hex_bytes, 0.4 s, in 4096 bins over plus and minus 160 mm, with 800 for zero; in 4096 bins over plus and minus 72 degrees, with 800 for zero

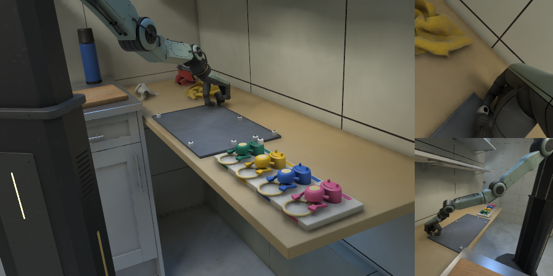R -1 487 1637, -1 100 -1, 78 2 62, 5, tips 23 39 129, 24 72 130, 8 53 90, -13 49 80. Base. Camera 493, -3 36 93, 100 8 0

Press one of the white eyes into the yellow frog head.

800800800800800800FFF80B83B7D58087CD7DF8077F37CD8008007CC800800800
